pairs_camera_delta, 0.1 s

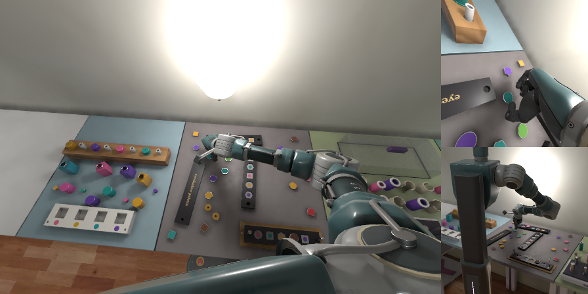R -48 30 827, 0 52 85, -51 -73 45, 22, tips 17 21 106, 17 73 108, 7 43 74, -10 40 66, -22 39 59. Base. Camera 753, 0 -52 -85

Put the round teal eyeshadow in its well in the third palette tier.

position x=-2 y=+8 z=+6 rotation rx=-0.1 ry=-0.1 rz=+0.0 grip=-1 thumb thumb_x=+0 thumb_y=+0 thumb_z=+0 index index_x=+0 index_y=+0 index_z=+0 middle middle_x=+0 middle_y=+0 middle_z=-1 ring ring_x=+0 ring_y=+0 ring_z=+0 little little_x=+0 little_y=+0 little_z=+0 | base forward=+0 left=+0 turn_left=+0.0
